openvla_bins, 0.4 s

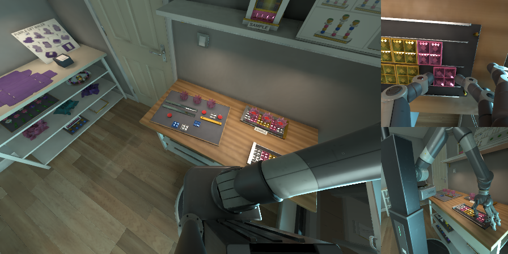R 624 287 754, 0 52 85, 88 40 -25, 42, tips 0 -34 175, 30 95 176, 0 31 178, -30 95 176. Camera 825, 0 -53 -85

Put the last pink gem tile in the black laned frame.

128 127 126 133 120 135 80 128 116 131 128 128 128 128 145 132 128 128 128
